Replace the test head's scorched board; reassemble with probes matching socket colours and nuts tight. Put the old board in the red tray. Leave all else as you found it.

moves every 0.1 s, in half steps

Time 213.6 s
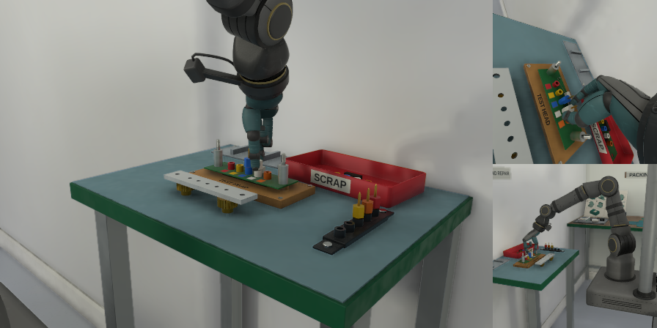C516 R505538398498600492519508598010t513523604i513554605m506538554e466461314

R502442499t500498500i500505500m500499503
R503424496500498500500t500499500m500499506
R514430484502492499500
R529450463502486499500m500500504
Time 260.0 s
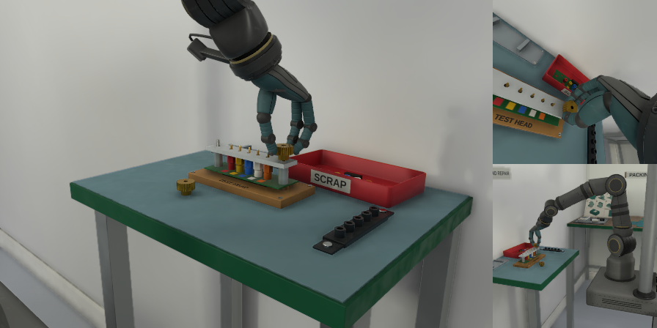C516 R514532390498600500591501542019t513524604i520554606m506555605e453458314

R505500497498624496500
R505498497498634496500
R505498497498642496500
R503500496499640498500e583558590
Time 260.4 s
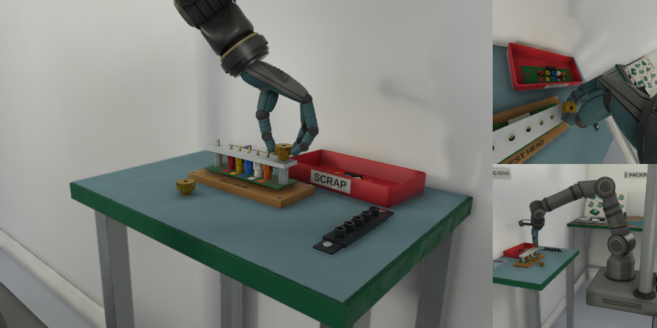C516 R514532390499600501595501470019t513522604i520553605m506554605e465463323

R503500496497632499500
R501500497497602499500
R501500497497560499500
hold
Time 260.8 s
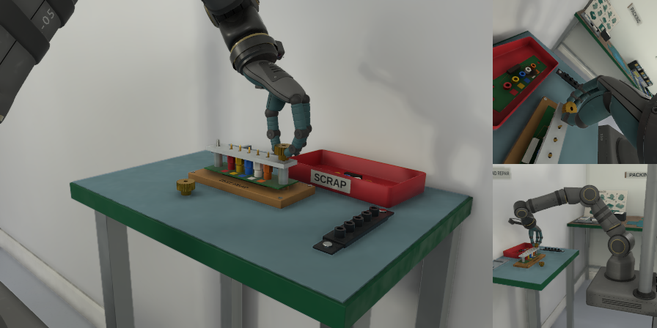C516 R514532390500600500558500419019t513522605i520552605m506554605e474471335

R501500497500506500500
hold
hold
R500498500500494500500t501511497i499494498m500497498
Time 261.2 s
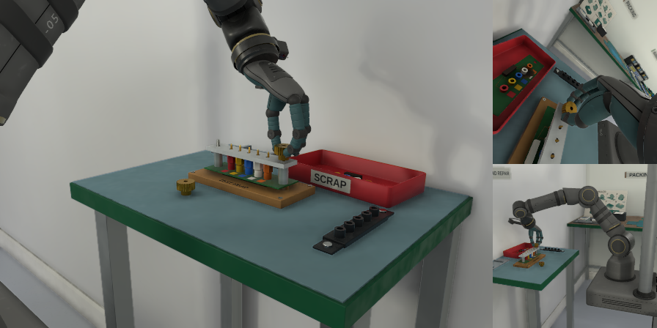C516 R514532390500600500556500417019t513522605i520552605m506554605e474472336

R500498500500482500500t500504499i500498499m500499499
R498498501501450502500t500499500i500501500m500501500
R500498500501416502500i500501500m500501500
R500498500500386500500t500498500i500502500m500502500
